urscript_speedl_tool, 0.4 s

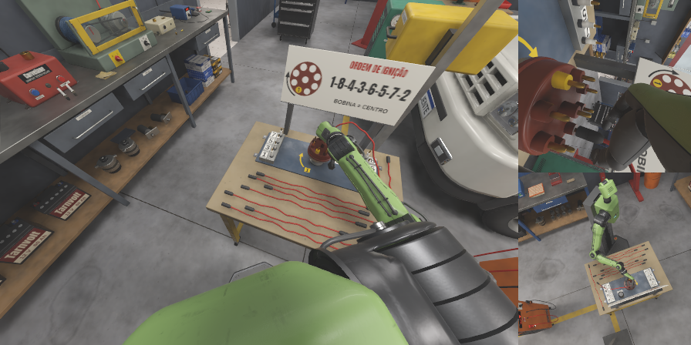R 316 525 567, 64 45 62, -70 1 72, 19, tips 15 23 124, 15 70 125, 7 44 74, -10 41 66. Base. Head -18 56. Camera 698, 0 83 56, 100 0 0

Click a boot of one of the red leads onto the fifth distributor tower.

speedl(in_tool([0.001, -0.002, 0.003, 0.00, 0.00, 0.00]), a=5)
rq_move(218)
set_thumb([0.001, 0.010, 0.000])
set_index([0.000, -0.010, 0.000])
set_middle([0.000, 0.000, 0.000])
set_ring([0.000, 0.000, 0.000])
set_base([0.000, 0.000, 0.000])
set_head([0.00, 0.00])
